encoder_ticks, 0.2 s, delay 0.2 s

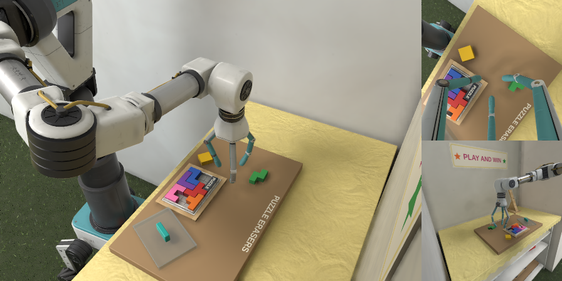R joints 85 30 -99 110 85 -76 83, 513 -14 67, -5 10 -99, 100 -5 -6, 58, tips 0 -35 200, 30 18 200, -31 18 200. Torso joints 376. Camera 785 -675 800, -33 67 -66, 91 41 -4
3020,2394,925,3303,3012,1185,2995,58,0,-35,200,30,18,200,-31,18,200,376

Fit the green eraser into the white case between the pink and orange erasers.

3026,2262,907,3120,3004,1161,2808,58,0,-35,200,31,18,200,-31,18,200,376
